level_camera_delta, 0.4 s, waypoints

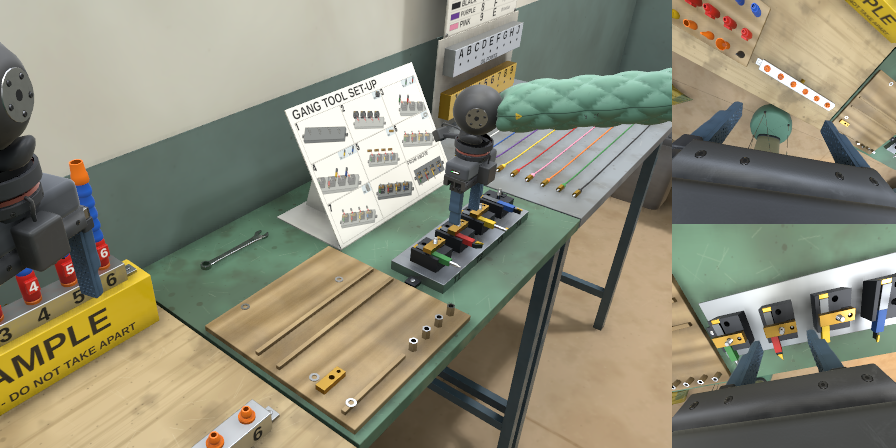R 253 599 1000, 0 100 0, 65 0 76, 62. L -258 352 396, 0 100 0, 39 0 92, 110. Camera 1559, 0 53 85, 100 0 0

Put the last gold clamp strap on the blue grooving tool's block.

R403500366500500500500 L500500500
